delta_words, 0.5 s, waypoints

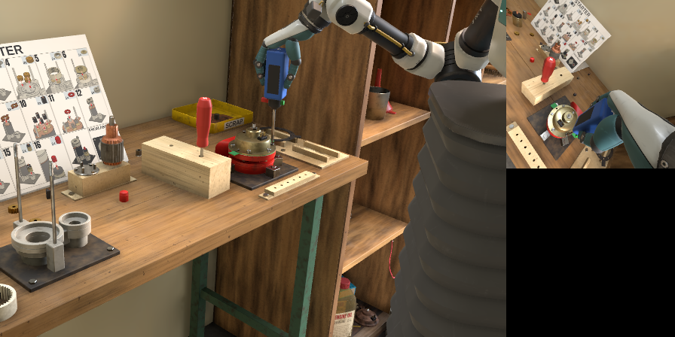R 79 350 1349, 0 100 -2, -94 1 33, 36, tips 20 25 125, 21 76 125, 3 76 125, -13 68 121, -28 72 109. Base. Camera 557, 3 38 92, 100 -7 0

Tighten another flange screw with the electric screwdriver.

R right 2 up 3 near 2 ccw 11 close 17t508533487i499480495m500488497r500505502l500500500 B500500500
